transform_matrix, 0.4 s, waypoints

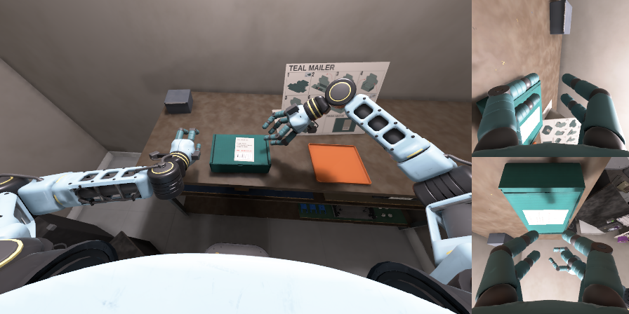R 496 -90 972, -4 71 -71, -100 -5 0, 34, tips 19 -25 131, 19 25 131, -19 25 131, -19 -25 131. L 466 178 957, 90 3 -44, 44 2 90, 34, tips 18 25 131, 19 -25 131, -19 -25 131, -19 25 131. Base. Head 4 56. Camera 124 5 1379, 55 3 -83, 6 -100 0
right matrix: 0.033 -0.999 -0.040 0.496 -0.705 -0.052 0.707 -0.090 -0.708 0.005 -0.706 0.972; gripper: 0.034; thumb: 0.019 -0.025 0.131; index: 0.019 0.025 0.131; middle: -0.019 0.025 0.131; ring: -0.019 -0.025 0.131
left matrix: -0.039 0.438 0.898 0.466 0.999 0.020 0.034 0.178 -0.003 0.899 -0.438 0.957; gripper: 0.034; thumb: 0.018 0.025 0.131; index: 0.019 -0.025 0.131; middle: -0.019 -0.025 0.131; ring: -0.019 0.025 0.131
base: 0.000 0.000 0.000
head: 0.062 0.982

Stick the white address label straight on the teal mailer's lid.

right matrix: 0.034 -0.999 -0.033 0.519 -0.705 -0.047 0.707 -0.007 -0.708 -0.001 -0.706 0.921
left matrix: -0.038 0.437 0.898 0.466 0.999 0.020 0.033 0.178 -0.003 0.899 -0.438 0.957
